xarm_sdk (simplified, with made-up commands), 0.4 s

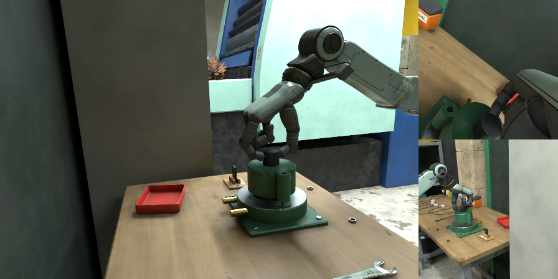R 691 92 936, 0 0 -100, 100 5 0, 15, tips 22 32 129, 23 79 131, 8 53 77, -14 50 69. Camera 896 643 1110, -14 -97 -21, -99 15 -5
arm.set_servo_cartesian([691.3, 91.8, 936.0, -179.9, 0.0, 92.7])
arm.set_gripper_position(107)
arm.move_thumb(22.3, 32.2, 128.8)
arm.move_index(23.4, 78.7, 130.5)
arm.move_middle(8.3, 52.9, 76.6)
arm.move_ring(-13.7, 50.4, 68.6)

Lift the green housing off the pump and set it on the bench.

arm.set_servo_cartesian([690.1, 87.5, 993.0, -180.1, 0.0, 93.2])
arm.set_gripper_position(1)
arm.move_thumb(23.4, 46.1, 122.8)
arm.move_index(26.2, 62.7, 122.9)
arm.move_middle(8.3, 53.0, 76.5)
arm.move_ring(-13.7, 52.3, 66.9)
